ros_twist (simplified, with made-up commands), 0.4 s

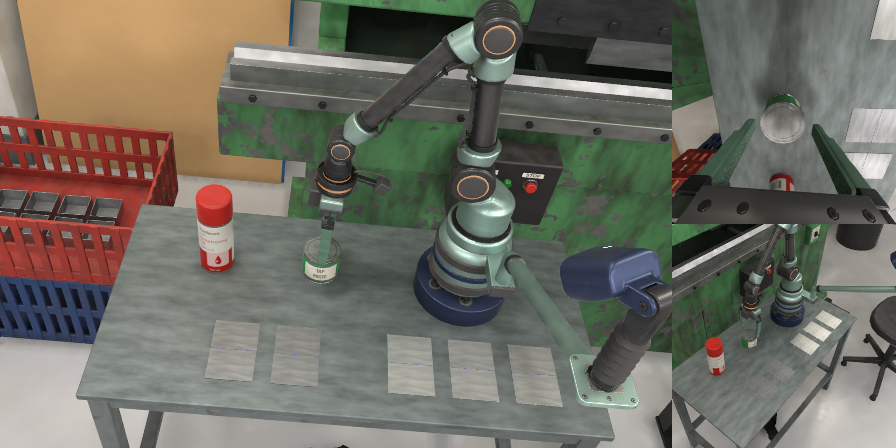R 266 -19 87, 4 0 -100, 7 100 0, 80. Camera 294 854 1013, -4 -70 -71, -100 -4 9

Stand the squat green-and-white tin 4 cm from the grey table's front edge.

twist: {linear: {x: 0.018, y: -0.002, z: -0.114}, angular: {x: 0.00, y: -0.09, z: 0.00}}
gripper: {position: 0.080}
